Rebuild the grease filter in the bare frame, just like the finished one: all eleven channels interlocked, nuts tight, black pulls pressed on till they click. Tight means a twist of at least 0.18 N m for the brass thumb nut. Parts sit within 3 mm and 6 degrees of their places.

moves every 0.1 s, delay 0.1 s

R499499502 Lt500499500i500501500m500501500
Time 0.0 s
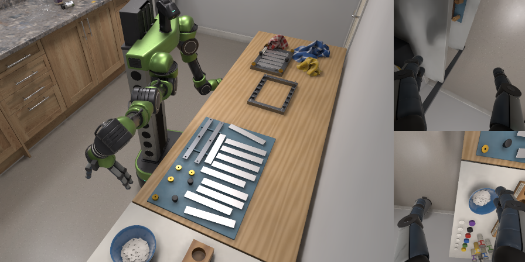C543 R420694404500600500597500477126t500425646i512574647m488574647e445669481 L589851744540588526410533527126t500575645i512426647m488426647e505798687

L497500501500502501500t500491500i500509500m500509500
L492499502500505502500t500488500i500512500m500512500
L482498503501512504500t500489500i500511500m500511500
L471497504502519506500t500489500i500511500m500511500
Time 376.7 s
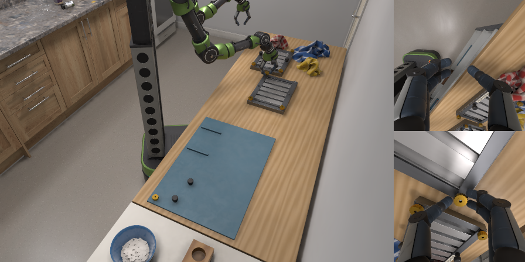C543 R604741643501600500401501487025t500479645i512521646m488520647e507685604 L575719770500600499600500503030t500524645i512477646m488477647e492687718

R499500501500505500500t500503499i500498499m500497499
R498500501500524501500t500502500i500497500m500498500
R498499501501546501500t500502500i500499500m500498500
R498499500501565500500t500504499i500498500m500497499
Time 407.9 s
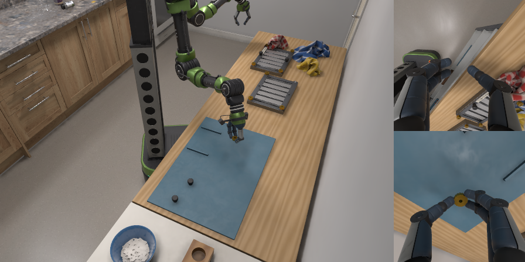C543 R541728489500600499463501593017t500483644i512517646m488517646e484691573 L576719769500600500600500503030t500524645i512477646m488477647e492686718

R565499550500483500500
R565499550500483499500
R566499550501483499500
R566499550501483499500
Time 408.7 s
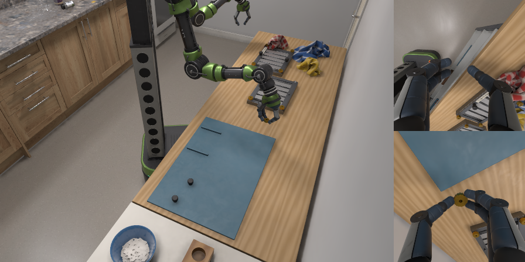C543 R582728520500600499432500573017t500483644i512517646m488517646e496689574 L576719769500600500600500503030t500524645i512477646m488477647e492686718

R560496546501484500500
R554496541501486499500
R541496532501489499500
R529497523500493499500
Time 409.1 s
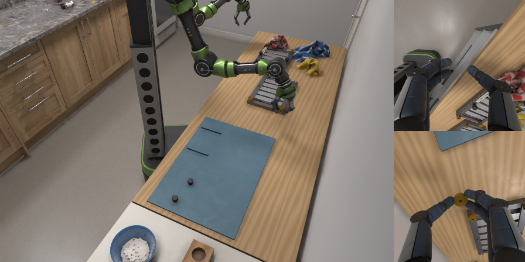C543 R601727534499600499420500560017t500483644i512517646m488517646e507685575 L576719769500600500600500503030t500524645i512477646m488477647e492686718

R516497513500496499500
hold
hold
Rt500509497i500491497m500490496
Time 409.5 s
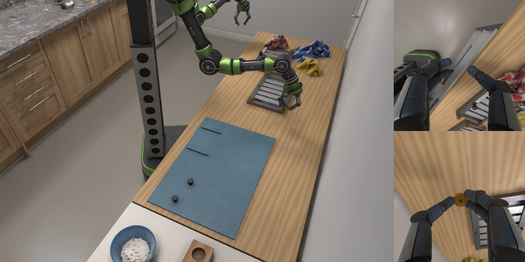C543 R609727540500600499416501555017t500483644i512517646m488517646e512683575 L576719769500600500600500503030t500524645i512477646m488477647e492687718

hold
hold
hold
hold
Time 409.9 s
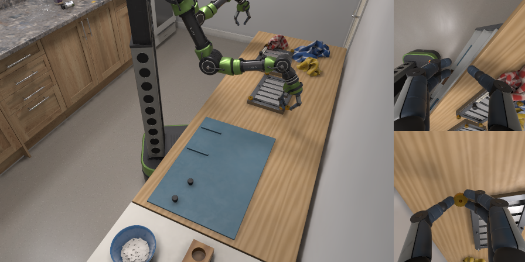C543 R609727540500600499416501555017t500483644i512517646m488517646e512683575 L575719769500600499600500503030t500524645i512477646m488477647e492687718

R498500499
hold
hold
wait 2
B501502504
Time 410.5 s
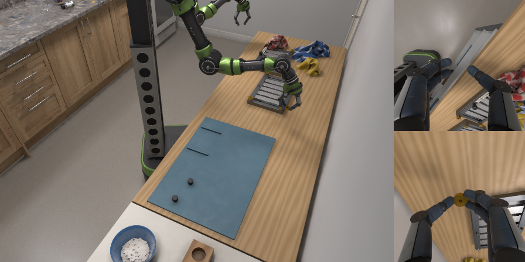C543 R609727540501600499416501555017t500483644i512517646m488516646e512683575 L576719769500600500600500503030t500524645i512477646m488477647e492687718

B505507516
B510515534
B515522550
B518528562
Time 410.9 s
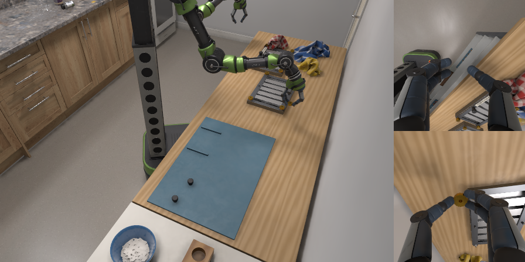C543 R617727554501600500413501549017t500483644i512517646m488516646e517683581 L569718780500600500600500510030t500524645i512477646m488477647e490686723

B520530568
B520531568
B518528563
B514523552
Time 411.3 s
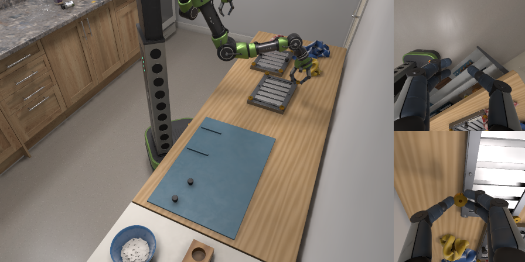C543 R638727603500600499405501532017t500483644i512517646m488516646e533683608 L547719816500600499596500529030t500524645i512477646m488477647e480686742

B510516538
B505508520
hold
hold
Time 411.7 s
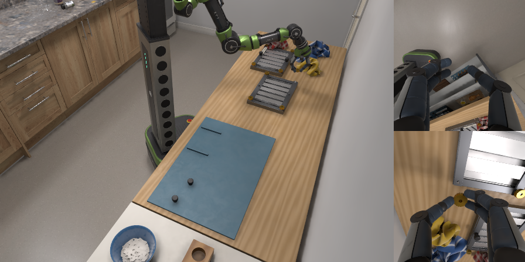C543 R643726627501600499403501523017t500483644i512517646m488516646e540684625 L533719830501600499593500537030t500524645i512477646m488477647e472687752

hold
hold
hold
hold
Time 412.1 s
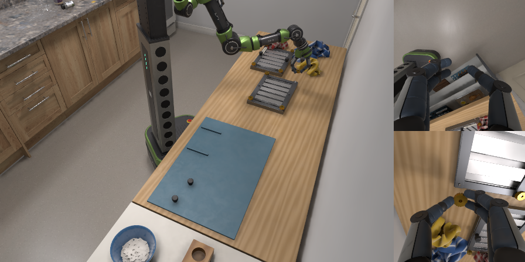C543 R644727625501600500403501523017t500483644i512517646m488516646e540683625 L534719829500600500593500537030t500524645i512477646m488477647e472687752

hold
hold
hold
R499519492
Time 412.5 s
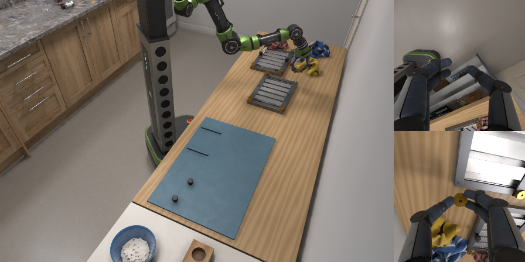C543 R644727626501600500403501523017t500483644i512517646m488516646e540683625 L534719829500600500593500537030t500524645i512477646m488477647e472687752

R498536488501500501500
R497540488
R498531492
R498518496
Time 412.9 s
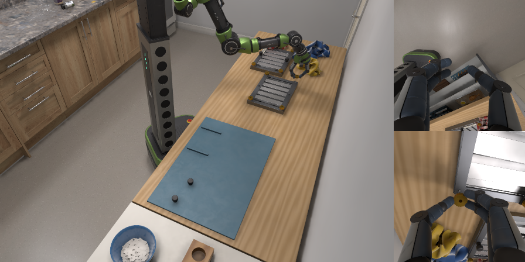C543 R643736623500600500403499523017t500483644i512517646m488516646e540684624 L534719829500600500593500537030t500524645i512477646m488477647e472687752

R499510498500500499500
R498505499
R498502500
R499501501
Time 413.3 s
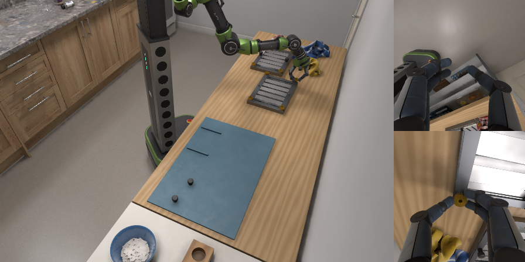C543 R643740622500600500403500523017t500483644i512517646m488516646e539684624 L534719829500600500593500537030t500524645i512477646m488477647e472686752

R500501501
R501501500
Ri500491497m500492498
R500503499
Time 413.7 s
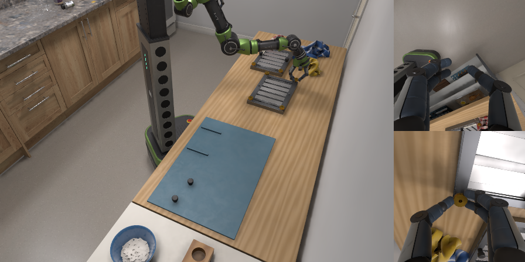C543 R643740622500600500403500523017t500483644i512517646m488516645e539684624 L533719829500600500593500537030t500524645i512477646m488477647e472686752

R499504499
hold
R498502499
hold
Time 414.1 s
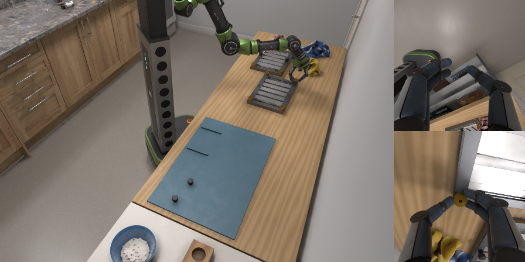C543 R643741622500600500403500523017t500483644i512517646m488517646e539684624 L534719829500600500593500537030t500524645i512477646m488477647e472686752

R499501499
hold
hold
hold
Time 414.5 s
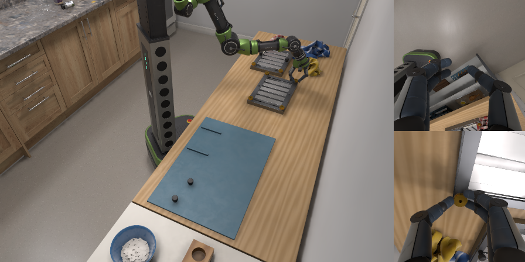C543 R643742622500600500403500523017t500482645i512516646m488517646e539684624 L534719829500600500593500537030t500524645i512477646m488477647e472687752

R499499499500521500500
R499499499500543500500t500508498i500494498
R499499499500563500500
R499499499499573500500m500492497
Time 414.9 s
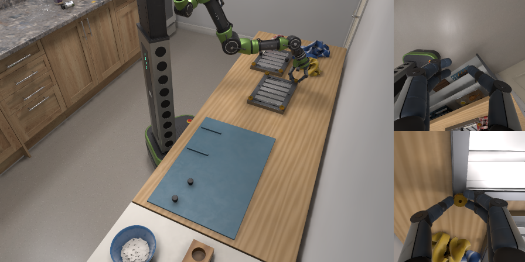C543 R643742622499600501411499545017t500482645i512516646m488516646e541683625 L534719829500600500593500537030t500524645i512477646m488477647e472687752

R499499499499578500500m500493497
R499499498499581500500
R499498498499581500500
R499498499499581500500
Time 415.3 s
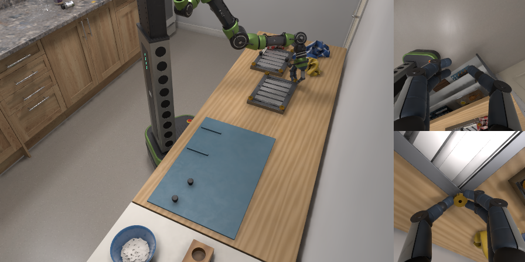C543 R643742622500600502473498596017t500482645i512516646m488516646e551678628 L534719829500600500593500537030t500524645i512477646m488477647e472687752

R499498499499581501500
R499499499499581501500t500507498i500495498m500493498
R499498498499565501500t500503499i500498499m500497499
R499498498499541501500t500499500i500501500m500501500
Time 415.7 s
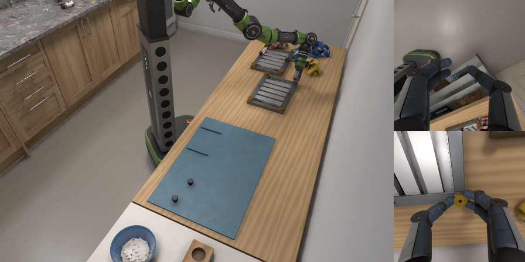C543 R643742623501600501555499583017t500482645i512516646m488516646e567665629 L533719829501600500593500537030t500524645i512477646m488477647e472687752

R500498498500503501500t500498500i500502500m500502500
R500499498501466500500t500497500i500502500m500503500
R500499499501439500500t500496500i500503500m500504500
R499499499500425500500i500503500
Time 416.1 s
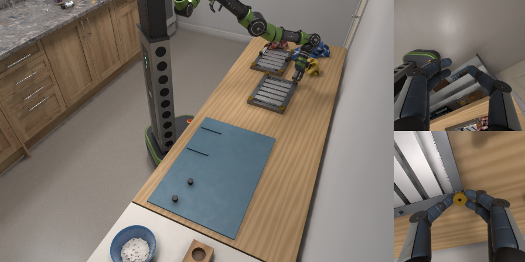C543 R643742622500600501558499582022t500479645i512519646m488519646e572659629 L534719829500600500593500537030t500524645i512477646m488477647e472687752

R498498499499420500500
R499498499499418499500t500498500i500502500m500502500
R499498500499418499500
R500498499499418498500t500501501i500500501m500500501
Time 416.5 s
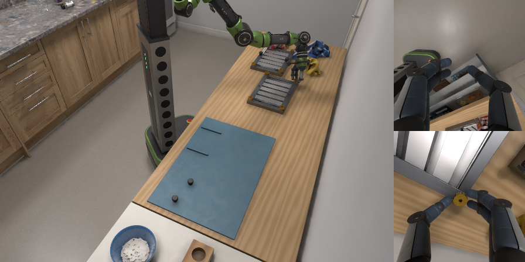C543 R643742622499600502478498597028t500476645i512522646m488522646e556674629 L533719829500600500593500537030t500524645i512477646m488477647e472687752

R500498499499419498500t500503499i500499500m500499500
R500499499500421498500t500501500i500500501m500500501
R501498499500436497500t500501500i500499500
R502498500501459497500t500504499i500497499m500497499
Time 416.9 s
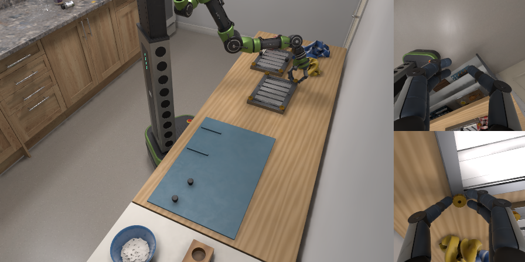C543 R643742622497600500412498547027t500478645i512522647m488522647e543682626 L534719829500600500593500537030t500524645i512477646m488477647e472687752

R502498500501492497500t500503500i500497500m500496500
R500500500501526499500i500498500m500497500
R499500499501552500500t500505499i500496499m500496499
R499499499500568500500t500508497i500493498m500493498
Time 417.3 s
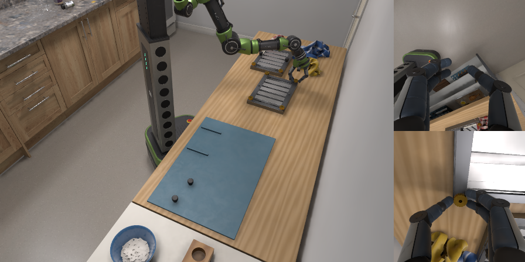C543 R643742622499600501408499539022t500480645i512519646m488519647e540683625 L534719829500600500593500537030t500524645i512477646m488477647e472686752

R499499499499576499500t500508497
R499498498498580499500t500509497i500494499m500492498
R499498499498582500500t500509497
R499498499499582500500
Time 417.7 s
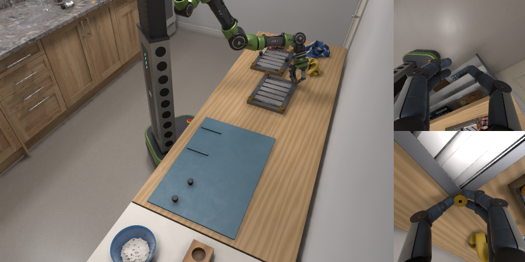C543 R643742622500600502464498593017t500483644i512516646m488517646e549679628 L534719829500600500593500537030t500524645i512477646m488477647e472686752

R499498499499582501500t500507497m500494498
R499498499499582501500t500507498i500496499m500495499
R499497499499573501500t500504499i500497499m500497499
R498497498499551502500t500501500i500499500m500499500
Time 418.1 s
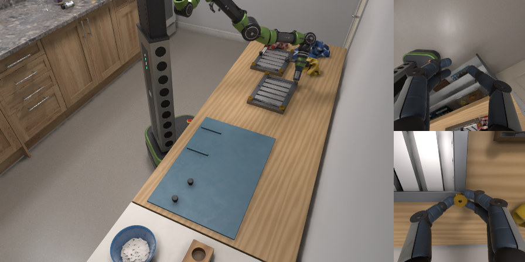C543 R643742622501600501548498588017t500482644i512516646m488516646e565666629 L533719829501600500593500537030t500524645i512477646m488477647e472687752

R499497498499519501500t500499500i500501500m500502500
R500498498500480501500t500498500i500503500m500503500
R500498499501449500500t500497500i500504500m500504500
R499499499501430500500t500497500i500503500m500504500
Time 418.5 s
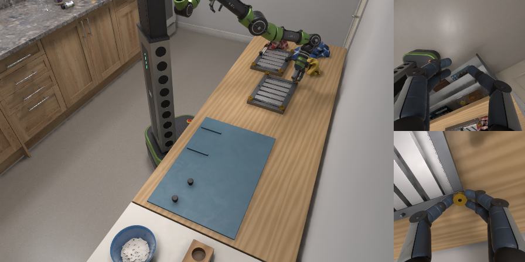C543 R643742622500600500563500578021t500480645i512518646m488519646e573658629 L534719829500600500593500537030t500524645i512477646m488477647e472687752

R498498499500421500500
R498498499499419499500i500502500
R498498499499418499500t500499500i500502500m500501500
R499499499499418498500i500502500m500501500
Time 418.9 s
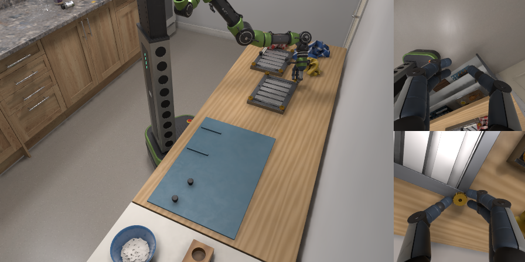C543 R643742622499600502486498599027t500478645i512521646m488522646e558672629 L533719829500600500593500537030t500524645i512477646m488477647e472687752

R499499499499419498500i500500501m500499500
R500499499499421498500t500504499i500497499m500497499
R501499499500428497500t500504500i500496500m500496500
R502499499500449497500i500496500m500496500
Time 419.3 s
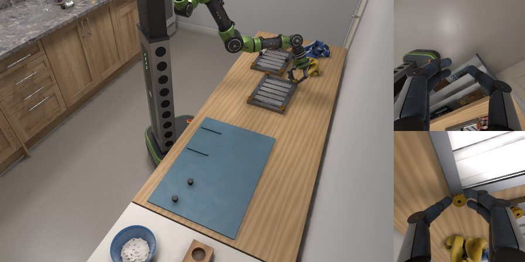C543 R643742622498600500416498554025t500479645i512521646m488521646e544682626 L534719829500600500593500537030t500524645i512477646m488477647e472687752

R501499499500477497500t500500501i500500501m500501500
R500499500500513499500t500503498i500498499m500499499
R499499500501542500500t500505498i500497499m500497499
R499499500501563500500t500507498i500494498m500494499
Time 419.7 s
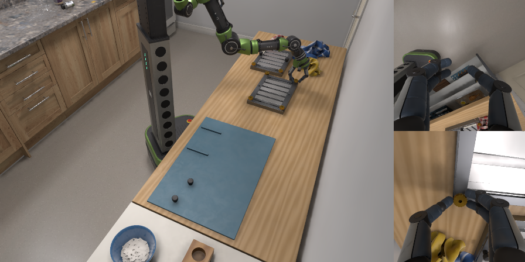C543 R643742622499600500406499534021t500480645i512518646m488519646e540684624 L534719829500600500593500537030t500524645i512477646m488477647e472686752

R499499499500574499500t500507498
R499499498499580499500t500508498m500495499
R499499498498582500500t500508498i500496499m500494499
R498498499498582501500t500509497m500494498
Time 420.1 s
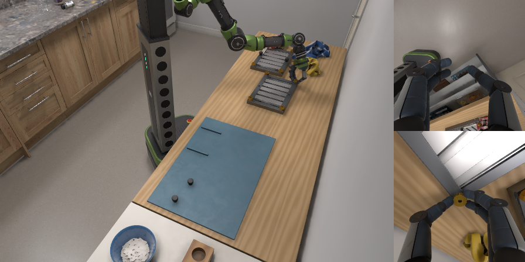C543 R643742622500600502456498590018t500482644i512516645m488517646e548680628 L534719829500600500593500537030t500524645i512477646m488477647e472686752

R498498499498582501500i500494498m500493498
R498498499499582501500
R498498499499580501500t500507498i500495499m500495499
R498498499499561502500t500503500i500498500m500499500
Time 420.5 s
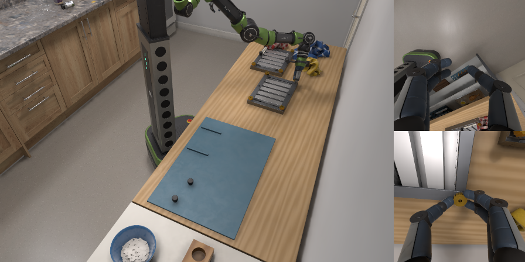C543 R643742622501600502540498592017t500482644i512516645m488516646e563668630 L534719829500600500593500537030t500524645i512477646m488477647e472687752

R498497499499535502500t500499500i500501500m500501500
R498498499500495501500t500498500i500503500m500503500
R499499499500460501500t500497500i500504500m500504500
R499499499500436500500m500504500
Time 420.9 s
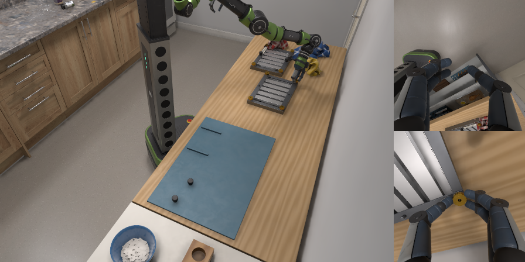C543 R643742622501600500567499574021t500480645i512518646m488518646e573657629 L534719829500600500593500537030t500524645i512477646m488477647e472687752

R498498499500424500500
R497498499499420500500t500499499
R498498499499418499500t500499500i500502500m500502500
R499499499499418499500t500498500i500503500
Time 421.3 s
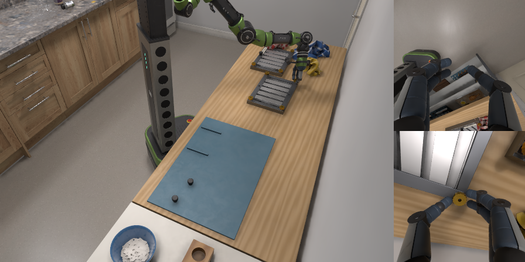C543 R643742622499600502495498600026t500478645i512520646m488521646e559671630 L533719829500600500593500537030t500524645i512477646m488477647e472687752

R499499498499418498500t500501501i500500501m500499501
R500499499499420498500t500501500i500498500m500499500
R500498499499423497500t500501501i500499501
R501498499500440497500t500502500i500498500m500498500
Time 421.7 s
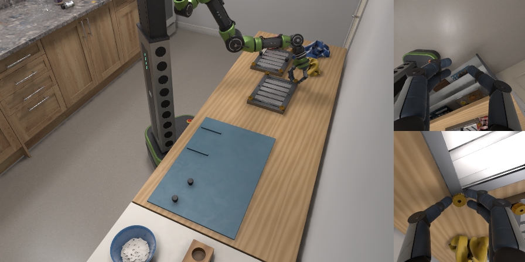C543 R643742622498600501420498560026t500478645i512521646m488521646e545681627 L534719829500600500593500537030t500524645i512477646m488477647e472687752

R501498499500463497500t500506498i500496499m500495499
Rt500501500i500501500m500500501
Ri500501500
Rt500497501
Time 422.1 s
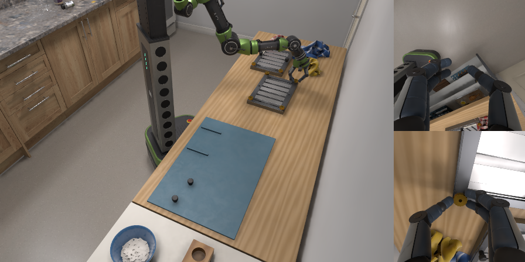C543 R644741622500600500402500522023t500480645i512520646m488520647e540684624 L534719829500600500593500537030t500524645i512477646m488477647e472686752

Rm500501500
Rt500501500i500499500m500497499
Rt500502499m500497499
R500500499500501500500t500501500m500499500
R500500499500517500500t500502500i500499500m500499500
R499500499500538501500t500505499i500496499m500496499
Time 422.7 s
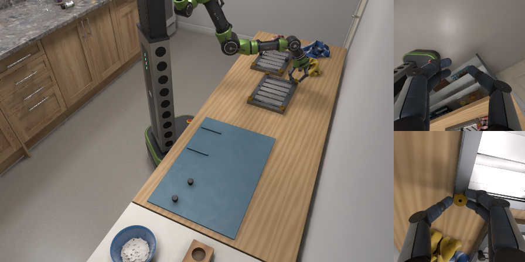C543 R643741622500600500402500522022t500480645i512519646m488519646e539684624 L534719829500600500593500537030t500524645i512477646m488477647e472686752

R499499499500558500500t500509497i500493498m500492498
R499499499500571500500i500494498m500493498
R499499499499578499500
R499498499499581500500t500508497
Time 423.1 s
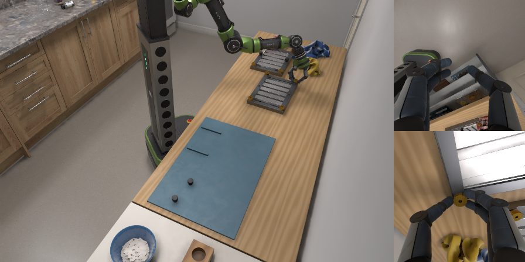C543 R643742622499600501424498565018t500481645i512517646m488517646e544682626 L534719829500600500593500537030t500524645i512477646m488477647e472686752

R499498499499582500500
R499498499499582500500
R499498499498582501500
R499498499499582502500
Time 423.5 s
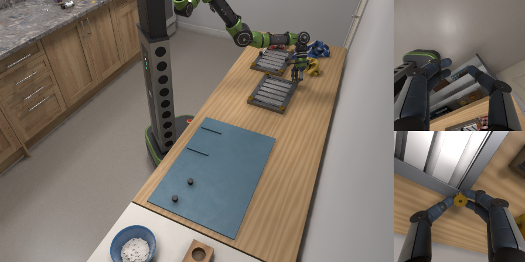C543 R643742622501600502500498600018t500482644i512517646m488517646e557673629 L534719829500600500593500537030t500524645i512477646m488477647e472687752

R499497499499569502500t500504499i500497499m500497499
R498497499499546502500t500501500i500500501m500501500
R498497499500511501500t500499500i500502500m500502500
R499498499500473501500t500498500i500503500m500504500
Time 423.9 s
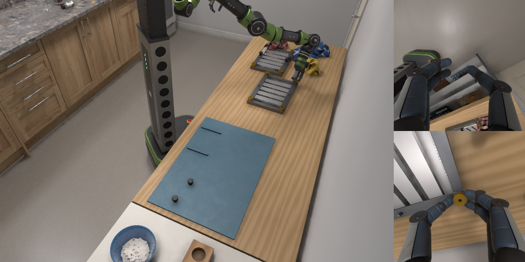C543 R643742622501600500569499572019t500481645i512518646m488517646e573657629 L534719829500600500593500537030t500524645i512477646m488477647e472686752

R498499500501444500500t500497499i500503499m500504500
R498498500500427500500t500498500
R497498499499421500500i500502500m500503500
R498498498499418499500t500499501i500502501
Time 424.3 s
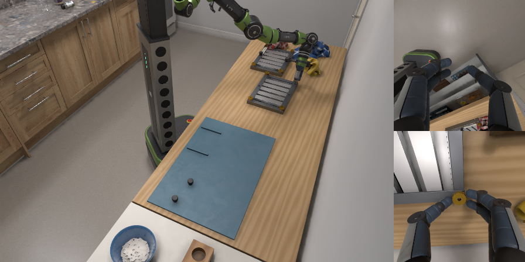C543 R644742622500600502525498597026t500478644i512521645m488521646e561670630 L534719829500600500593500537030t500524645i512477646m488477647e472687752

R499499499499418499500t500499501i500502501
R499499499499418499500t500498501m500501501
R500499499499419498500t500501500i500499500m500500501
R500499499499421498500t500505498i500496499m500497499
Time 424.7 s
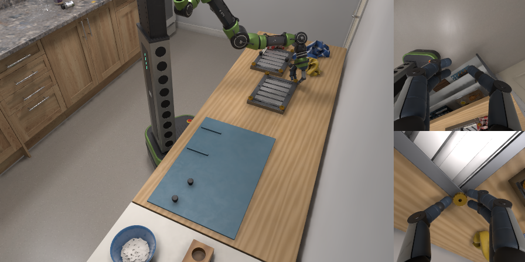C543 R643742622498600502451498587029t500476646i512523646m488523646e550678628 L534719829500600500593500537030t500524645i512477646m488477647e472687752

R501498499500432497500t500505500i500496500m500495500
R501498499500454497500t500500501i500501500m500499500
R501499499501484497500t500502500i500499500m500498500
R500500499501519499500t500507498i500495499m500494499
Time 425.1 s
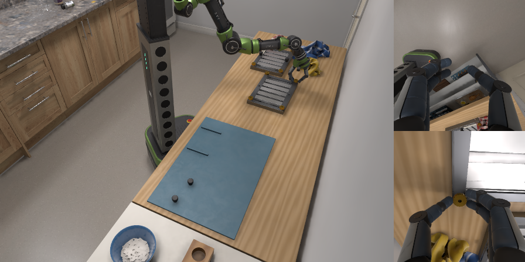C543 R644741622499600500404499527024t500479646i512520646m488520647e540684624 L534719829500600500593500537030t500524645i512477646m488477647e472686752

R499500499501547500500t500511496i500491498m500491497
R499499499500566500500
R499499499499576500500t500506498i500497499m500495498
R499499499499580499500i500497499
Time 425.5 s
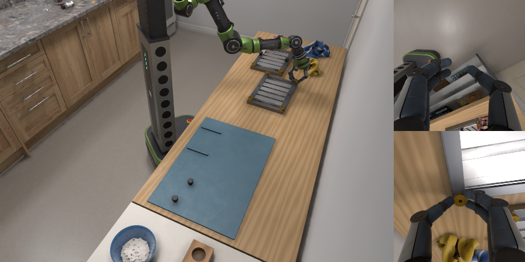C543 R643742622499600501419498559017t500483644i512516646m488517646e543682626 L534719829500600500593500537030t500524645i512477646m488477647e472686752

R499499499498582500500t500507498i500496499m500495499
R499498499498582500500t500508498i500495499m500494499
R499498499498582501500
R499498499499582501500
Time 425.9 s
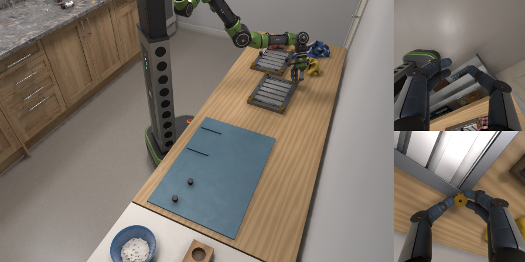C543 R643742622500600502491498600017t500483644i512517646m488517646e556674629 L533719829501600500593500537030t500524645i512477646m488477647e472686752

R499498499499577501500t500505498i500497499m500497499
R499498499499556501500t500502500i500499500m500499500
R499498498499528502500t500499500i500501500m500502500
R499498498500488501500t500498500i500503500m500503500
